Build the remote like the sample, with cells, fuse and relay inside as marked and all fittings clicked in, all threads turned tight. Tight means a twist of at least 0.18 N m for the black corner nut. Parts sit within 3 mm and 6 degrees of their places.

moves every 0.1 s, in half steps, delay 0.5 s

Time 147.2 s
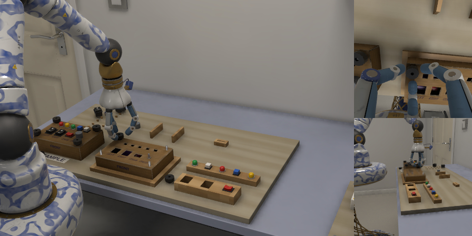C526 R441671580500600500559500419033t500476646i521512646m478512647e395554541

R500500500501388502500
R500500500501388502500
R502498499500388500500
R499498498500388500500
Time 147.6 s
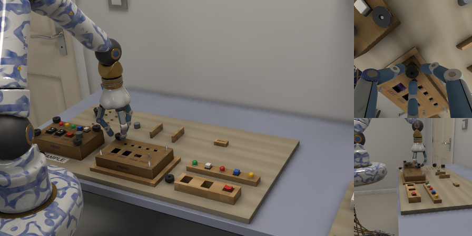C526 R441671580500600500600500491034t500475647i522512646m478512647e400552537

R500500500500390500500
R502500499500390500500
R500500500500388500500
R500500500500388500500e512500493
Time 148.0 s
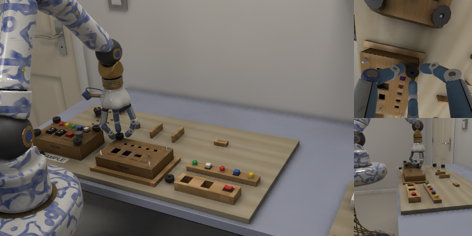C526 R441671580500600500565500576034t500475647i522512646m478512647e406551534

R500500500500388500500
R500500500500390500500
R502500499500390500500
R500500500500388500500
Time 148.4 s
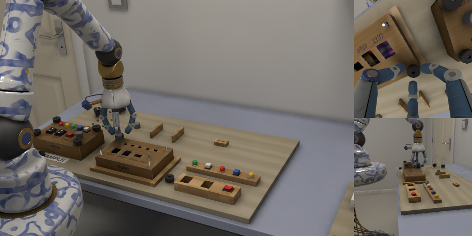C526 R441671580500600500486500599034t500475647i522512646m478512647e410550531

R500500500500388500500
R499502498500388500500
R499506498500388500500
R500506500502390499500
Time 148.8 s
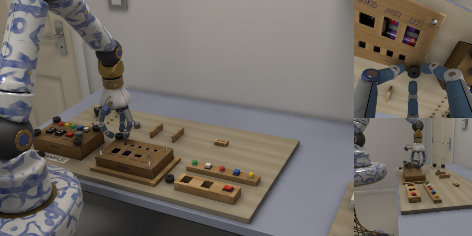C526 R441671580499600500417500555034t500475647i522512646m478512647e414550529

R500506500502398499500
R500504500500436500500
R500500500500478500500
R500500500500496500500
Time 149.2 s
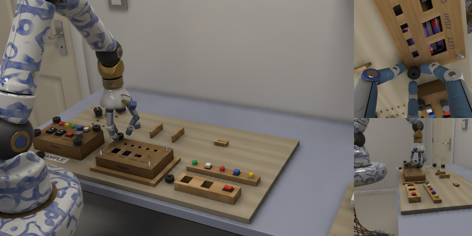C526 R441671580500600500404499474034t500475647i522512646m478512647e418551527

hold
Rt500503500i498499501m503498500
Rt500506500i497498501m505497500
Ri496498501m505497500
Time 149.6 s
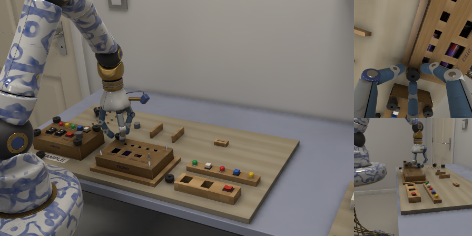C526 R441672580500600500435500424034t500475647i522512646m478512647e423552525

Rt500506500i495497500m505497500
Rt500505499i494497499m501500499
Rt500506500i494497499
Rt500502499i498499499m504498498
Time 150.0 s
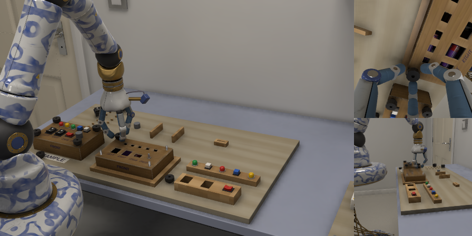C526 R441672580500600500436500423033t500475647i521512646m479512647e423552525

Rt500507497i491495496m513492495
Rt500511494i485491491m519489491
Rt500512494m517490491
R500498500500508500500
R500498500500546500500m517490491
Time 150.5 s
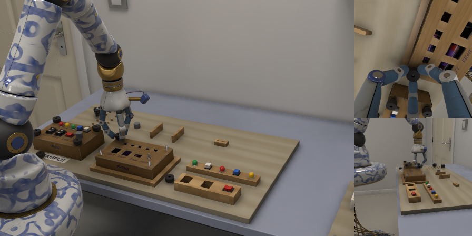C526 R441672580500600500436500423022t500483647i516509647m481511647e423552525

R499500498500588500500t500512494i484491491
R499500498500608500500t500513493i483491490m518489490
R500500500500610500500t500515493i480490489m519488489
R500500500500610500500t500516492i479489488m521487488
R500498500500612500500i479489487
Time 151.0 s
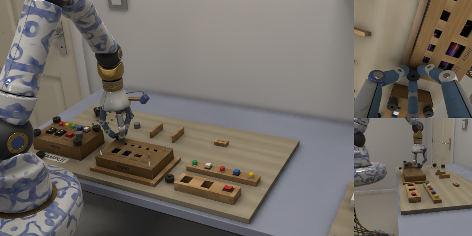C526 R441672580500600500434500425019t500483646i515508647m483510647e423552526

R500498500500612500500m520488488
R500500500500610500500i478490487e474500516
R500500500500610500500
R500498500500610500500
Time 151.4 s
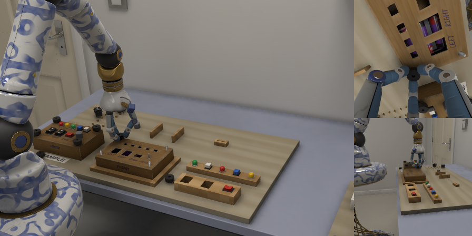C526 R441673580500600500400500500019t500484646i516508647m484509647e419551528

R501500502500610500500
R500500500500610500500
R500498500500610500500
R501500502500610500500
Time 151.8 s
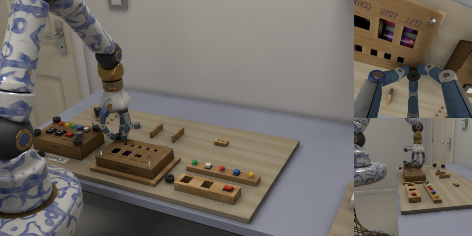C526 R441673580500600500433500574019t500484646i516508647m484509647e414551530

R501500502500610500500
R503500501500610500500
R503500501500610500500
R502500499500612500500i478491487m519488489
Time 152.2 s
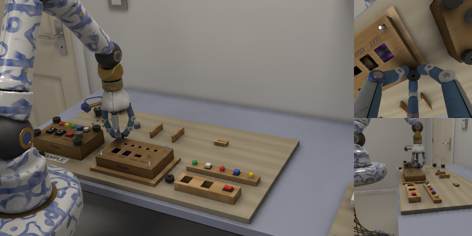C526 R441673580500600500511500599019t500484646i516508647m485509647e409551533

R502500499500612500500e471508518
R502500499500610500500
R502500499500610500500
R502500499500610500500
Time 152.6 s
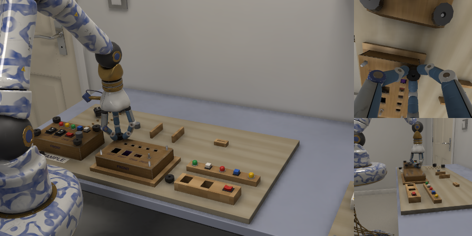C526 R441673580500600500581500559019t500483646i516507647m485509646e405552536

R502500499500610500500
R502500499498610501500
R502500499498610501500
R501500497499612498500
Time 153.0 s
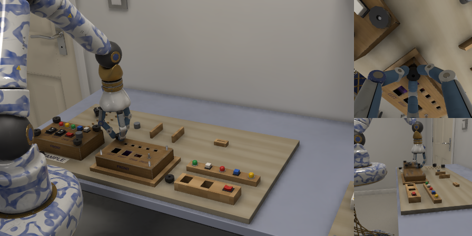C526 R441673580500600500598500479019t500483646i516508646m484509647e399553539

R501500497499612498500
R501500497500602500500
R502500499500564500500
hold
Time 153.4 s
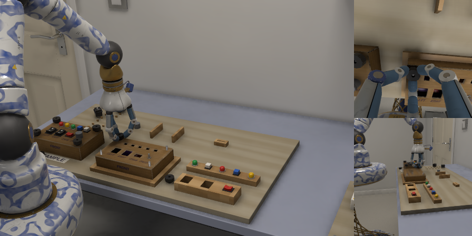C526 R441673580499600500549501413019t500483646i515508646m484509647e394555543

hold
hold
R500500500500506500500t500508496i489495494m511494495
R500498500500510500500t500499500i499500500m501500500
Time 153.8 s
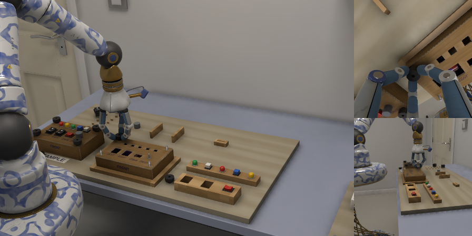C526 R441673580500600500475500403019t500484646i515508646m484509647e387558547

R500498500500508500500i501500500m499500500
R500498500500496500500t500499500i501501500m499500500
R500494500500454500500t500498499i501501499m498500499
R500492500500412500500i501502499m498501499
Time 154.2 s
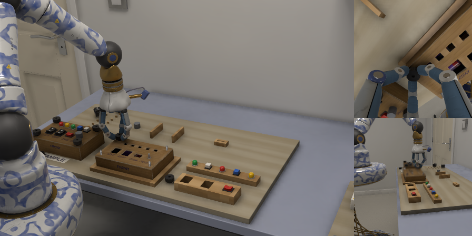C526 R441673580500600500470500405019t500484646i515508646m484509647e386559548

R502492499500396500500t500494500i505503499m495503499e523482479
R502496499500394500500i505503500m497503500
R500498500500392500500i503502500m498502500
R500498500500392500500t500498500
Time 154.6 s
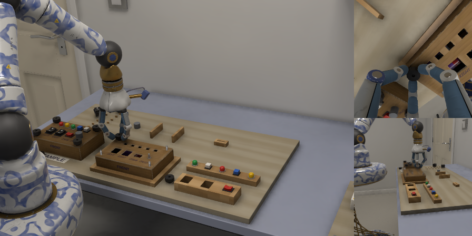C526 R441672580500600500472500404024t500481647i518509647m482510648e386559548

R499498498500392500500
R500500500500392500500
R502500499500392500500
R500498500500392500500
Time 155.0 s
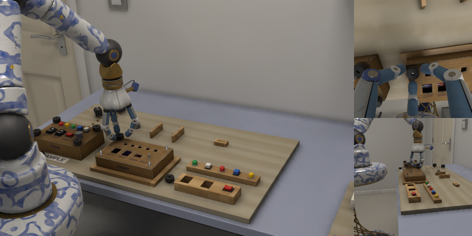C526 R441671580500600500548500412033t500476646i522512646m478512647e391556544

R500500500501392502500
R500500500501394502500
R500500500500394500500
R499500498500392500500
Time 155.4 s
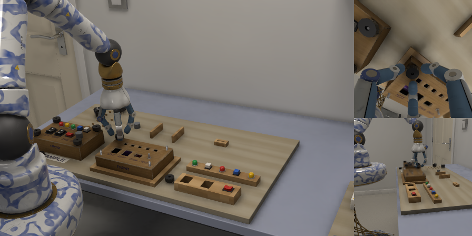C526 R441671580500600500594500465035t500474646i522513646m478513647e397553539

R500498500500392500500
R500498500500392500500
R500500500500392500500
R500502500500392500500
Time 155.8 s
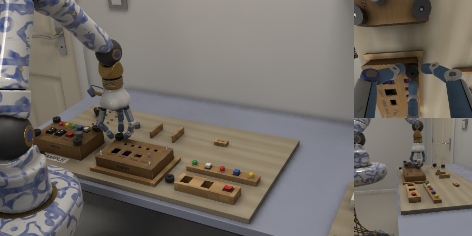C526 R441671580500600500584500554035t500474646i522513646m478513647e403551536

R500502500500392500500
R500504500500394500500e514502497
R502506499500394500500
R500506500500400500500
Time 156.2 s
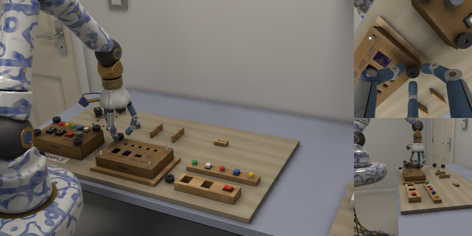C526 R441671580500600500518500598035t500474646i522513646m478513647e408551533

R500504500500438500500
R500502500500478500500
hold
hold
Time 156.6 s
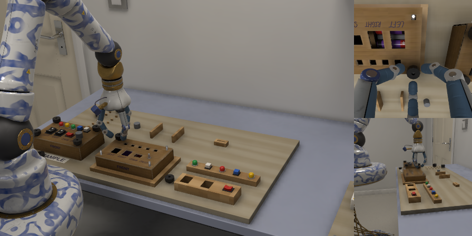C526 R441672580500600500449500586035t500474646i522513646m478513647e412551531

Rt500502500i499499500m502499500
R499498498t500504500i497498500m504498500
Rt500504500
Rt500504500i497498500m504497500
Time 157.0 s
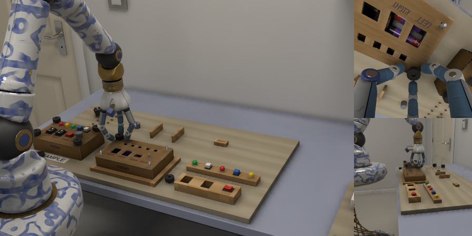C526 R441673580500600500415500552035t500474646i522513646m478513647e414551530

Rt500504500i497498500m504497500
Rt500504500i497498500m504497500
Rt500504500i497498500m505498500
Rt500501500i500501500m501500499
Rt500506497i493496496m509495495
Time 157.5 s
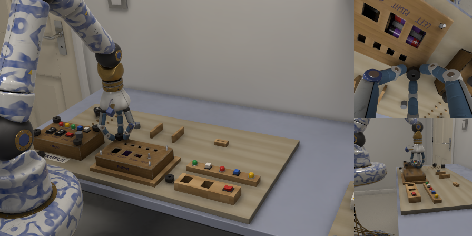C526 R441673580500600500415500552029t500478646i520511646m481511647e414551530

Rt500512494i485492492m516491491
R500500500500508500500t500516492i480489489m521488488
R499500498500544500500
R499500498500584500500t500509496i487493494m514492493
R497500499500604500500t500510495i486493493m515491492
R498500501500608500500t500512494i484492492m517490490
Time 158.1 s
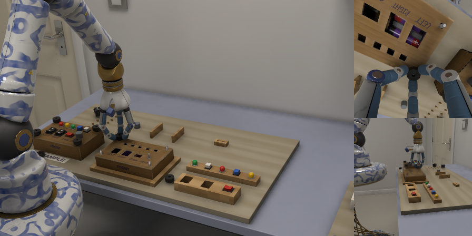C526 R441673580500600500415500553020t500482646i517510646m484509646e414551530

R500500500500608500500t500514493i482492490m519488488
R500500500500608500500i481491490
R500500500500608500500
R500500500500608500500
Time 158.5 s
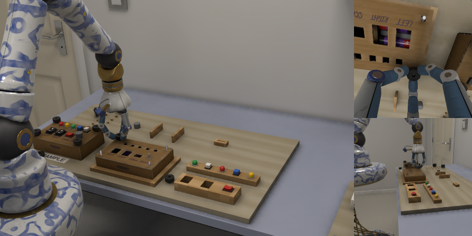C526 R441673580500600500445500583019t500483646i516508646m485509646e413551531

R500500500500608500500
R500500500500608500500
R500500500500606500500e474506519
R500500500500600500500
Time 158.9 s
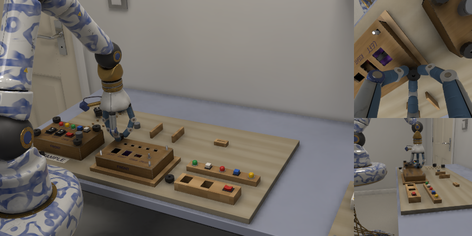C526 R441673580500600500523500597019t500483646i516508646m485509646e408551534

R500500500500562500500t500514493i480494490m518487489
R502500499500522500500t500510496i485498494m512489493
Rt500510495i484498493m512488492
Rt500512494i481497491m514487491
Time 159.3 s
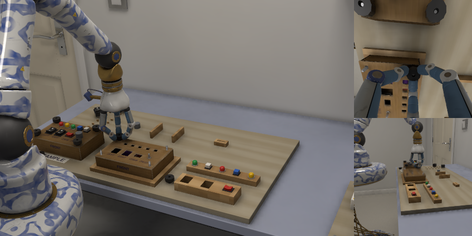C526 R441673580500600500587500549019t500483646i517508646m486509646e404552536

R500500500500506500500t500515492i478495489m517486488
R500500500500542500500
R502500499500574500500m517485488
R502500499500556500500t500514493
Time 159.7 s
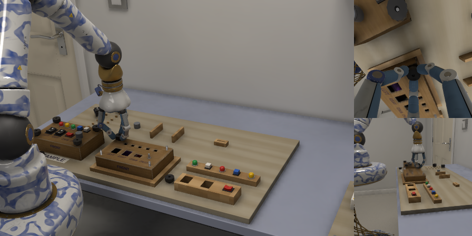C526 R441673580500600500599500513019t500483646i517507646m486509646e400553539

hold
Ri478497489m516485489
hold
hold
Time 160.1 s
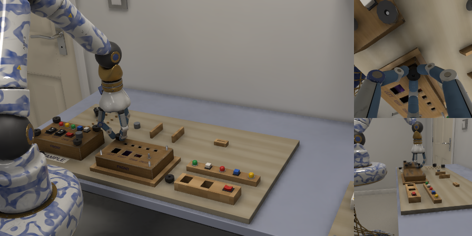C526 R441673580500600500600500493018t500483646i517507646m486509646e400553539

R502500499500528500500
R502500499500550500500i477498489m515484489
R502500499500538500500
hold
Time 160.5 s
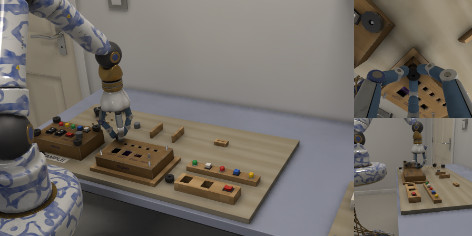C526 R441673580500600500597500476018t500483646i517507645m486509646e398553540

Ri476500489m515483489
hold
hold
R501500497500528500500t501514493m515482489
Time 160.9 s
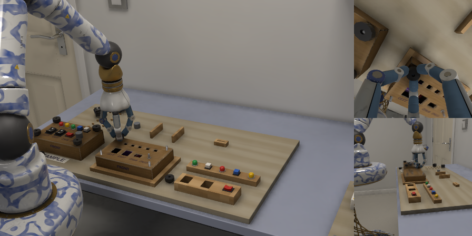C526 R441673580500600500591500459018t500483646i517506645m486510646e397554541

R501500497500552500500
R502500499500538500500t501514493i475501489
Rt501514493i475502489m514481488
R501500497
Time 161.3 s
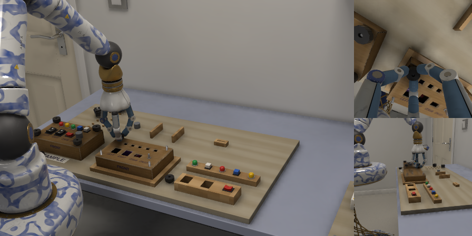C526 R441673580500600500588500453018t500483646i517506645m486510646e397554541

hold
hold
R501500497500502500500t500507497i487500495m509491495
R501498497t500501500i499500500m501500500
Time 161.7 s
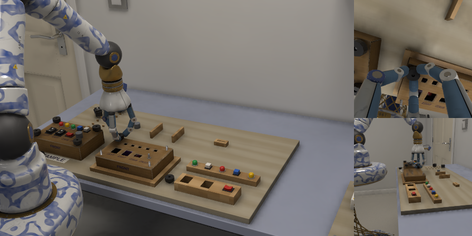C526 R441673580500600500575500434018t500483646i517506645m486510646e395554542

Rt500499500i501501500m499500500
Rt500499500m498500500
Rt500499499i501503499m497500499
Rt500498499i501503500m497501500
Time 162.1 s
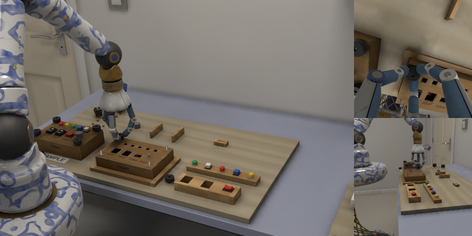C526 R441673580500600500575500434018t500483646i517506645m486510646e395554542

Rt500494499i504506500m494503500
Rt500494500i503505501
Rt500496501m496501500
Rt500499501
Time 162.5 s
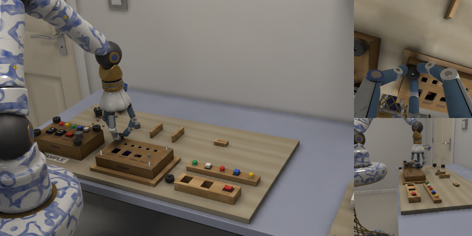C526 R441673580500600500574500433023t500480647i520506646m485511647e395554542

hold
Ri500501500m499500500
hold
hold
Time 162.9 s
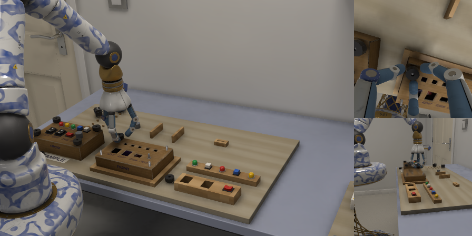C526 R441673580500600500574500433034t500474646i522511646m479513646e395554542

R494476506500492500500t500499500i501501500m499501500
R486458512500478500500
R471466527500450500500
R456484541500422500500
R449494550500410500500
R445498550500406500500
R445500550500406500500
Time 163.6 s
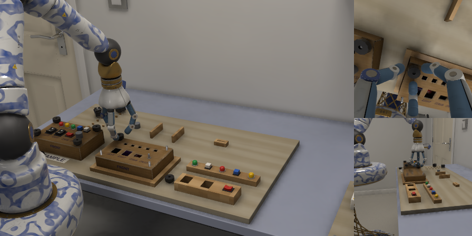C526 R440669581500600500577500436037t500474647i523513646m477513646e394553541

R445500550500406500500e491510514
R445500550500406500500
R445500550501406502500
R446500551501406502500
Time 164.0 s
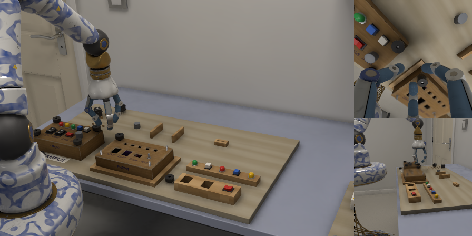C526 R430666590500600500599500490038t500473647i524513646m477514646e393552538

R446500551501406502500
R445500550500406500500
R447500549500406500500
R446500551501406502500
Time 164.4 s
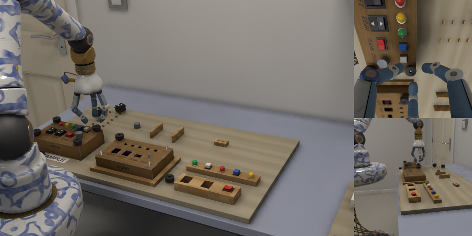C526 R418666601501600500581500558038t500473647i524513646m477514646e391554541

R446500551501406502500
R447502549502406499500
R451506544500414500500
R467522531501440502500
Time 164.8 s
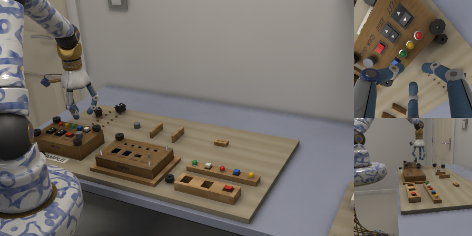C526 R406666612500600499523501597038t500473647i524513646m477514646e392557545

R482538517501468502500
R494528506
R498508501502498499500
hold
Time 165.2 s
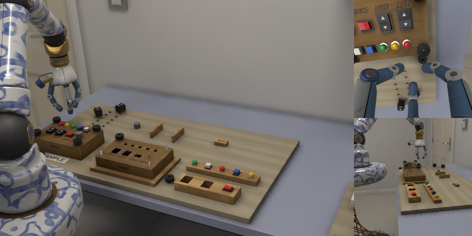C526 R394666622501600500454501589038t500473647i524513646m477514646e392562551

hold
R499518498500500500500
R498538496
R499546498499500498500
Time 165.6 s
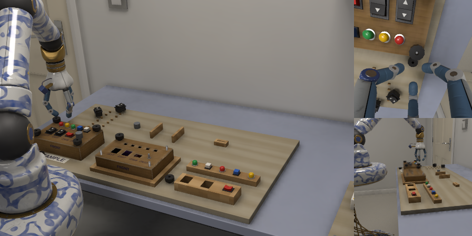C526 R390672626500600499435500576038t500473647i524513646m477514646e392567557

R502544499e491518516
R500536500
R499526498
R502514499
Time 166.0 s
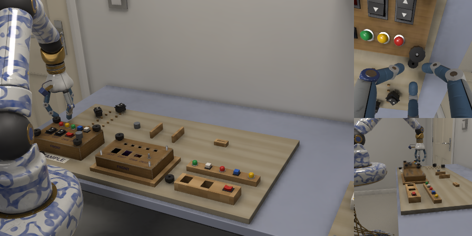C526 R390673626500600500435500576038t500473647i524513646m477514646e392567557

hold
R500498500
hold
hold
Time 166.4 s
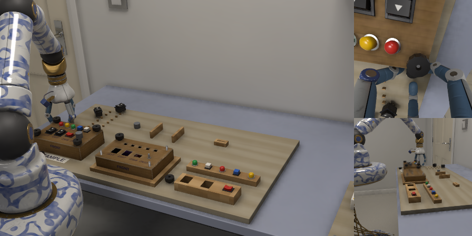C526 R390684625501600499435501576038t500473647i524513646m477514646e391571561

hold
Rt500506500i496498500m504497500
Rt500511500i491495500m509494500
Rt500506500i495497500m505497500
Rt500504498i495497498m505497498
Rt500507497i491495496m509495496
Ri491495496m510494496
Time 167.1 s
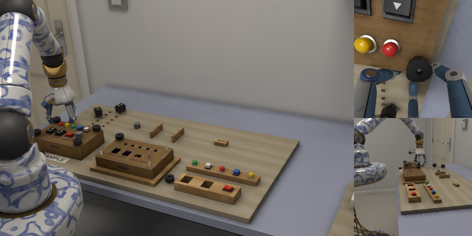C526 R390685625501600500435501576038t500473647i524513646m477514646e391572561

R500494500
R500482500t500507497
R500480500i492495497
Ri491495496m509495495
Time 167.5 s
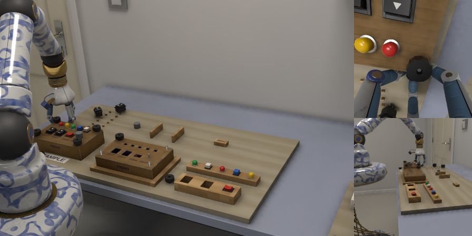C526 R390685625501600500435501576023t500481646i518510646m483510646e391572561

R500498500
Rm509494495
hold
R502484499500498500500t500508497
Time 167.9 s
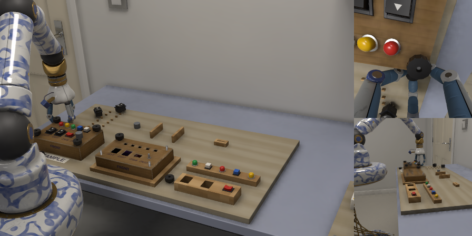C526 R390683625501600500435501576020t500482646i516509646m484509646e391571560

R501456497
R505432488500492500500
R513422477500484500500
R522424461500470500500
